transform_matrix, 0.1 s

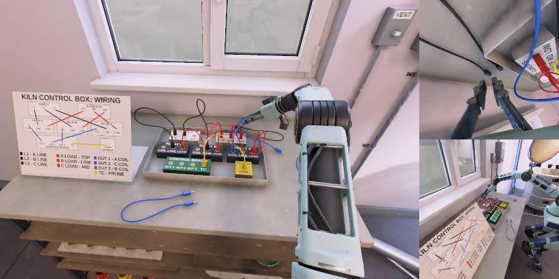R 800 40 61, 41 62 -67, -83 55 0, 17. Base. Camera 5 142 588, 77 6 -63, 8 -100 0
matrix: -0.374 -0.833 0.407 0.800 -0.558 0.553 0.618 0.040 -0.741 0.004 -0.672 0.061; gripper: 0.017
base: 0.000 0.000 0.000

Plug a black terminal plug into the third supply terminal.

matrix: -0.374 -0.833 0.407 0.800 -0.559 0.553 0.618 0.041 -0.740 0.004 -0.672 0.061; gripper: 0.028
